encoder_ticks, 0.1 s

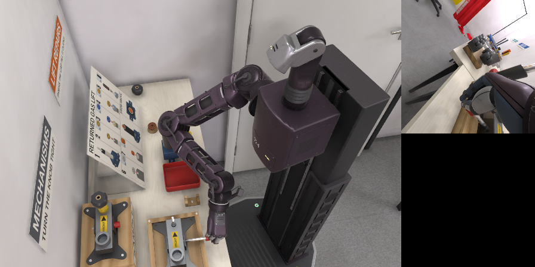R joints 53 24 -102 125 14 -66 34, 308 80 51, 25 -7 -97, 27 96 0, 0, tips 13 36 103, 21 42 105, 4 42 105, -8 34 50, -18 33 45. Torso joints 680. Base. Camera 541 494 1190, -25 -57 -78, -91 42 -1
2651,2316,884,3476,2208,1299,2435,0,13,36,103,21,42,105,4,42,105,-8,34,50,-18,33,45,680,0,0,2048

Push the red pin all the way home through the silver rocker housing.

2659,2325,888,3467,2220,1317,2427,0,13,39,103,20,41,105,5,41,104,-8,35,50,-18,33,46,680,0,0,2048
